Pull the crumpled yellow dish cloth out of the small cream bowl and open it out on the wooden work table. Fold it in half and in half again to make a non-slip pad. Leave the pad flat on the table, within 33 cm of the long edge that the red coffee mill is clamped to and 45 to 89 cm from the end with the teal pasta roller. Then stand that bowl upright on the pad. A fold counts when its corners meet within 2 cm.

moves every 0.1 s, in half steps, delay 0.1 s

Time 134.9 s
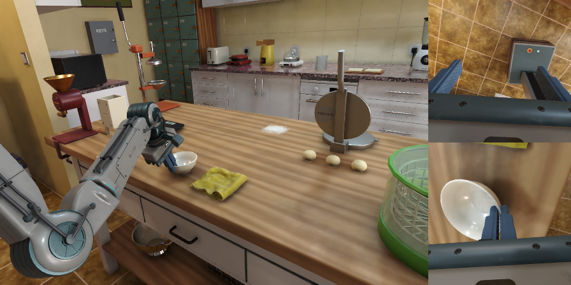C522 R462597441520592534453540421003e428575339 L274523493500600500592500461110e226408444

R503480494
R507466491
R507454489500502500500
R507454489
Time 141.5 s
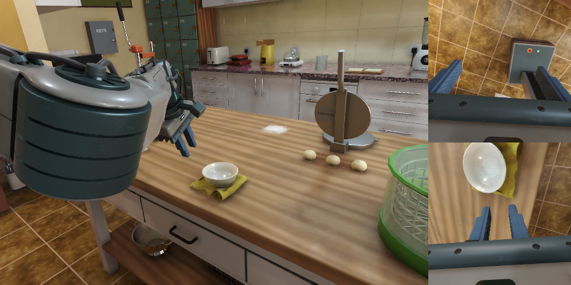C522 R479570416520592534453539421026e470516307 L274523493500600500592500461110e226408444

hold
hold
hold
hold
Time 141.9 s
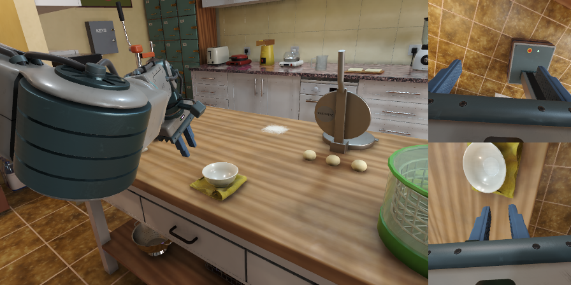C522 R479570416520592534453539421026e470516307 L274523493500600500592500461110e226408444

done
